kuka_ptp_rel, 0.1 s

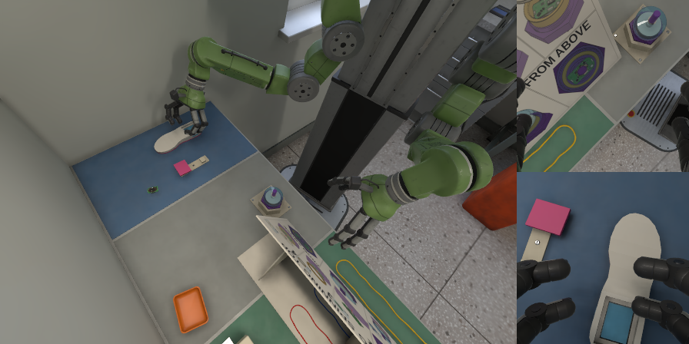R joints 60 -28 36 96 63 -106 65, 363 -440 872, 55 2 -83, 4 -100 0, 47, tips 18 -32 131, 18 31 131, -18 32 131, -18 -31 131. L joints 1 -41 60 109 139 153 157, 369 111 1007, 19 -36 -91, -87 -50 1, 126, tips 18 74 147, 18 -74 147, -18 -74 147, -18 74 147. Torso joints 765. Base. Camera 701 59 1553, -46 -25 -85, -60 79 9

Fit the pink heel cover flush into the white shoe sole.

R: PTP_REL {A1 -0.47, A2 0.92, A3 0.21, A4 -1.23, A5 2.15, A6 -1.82, A7 -1.76}
R: GRIP(46.3)
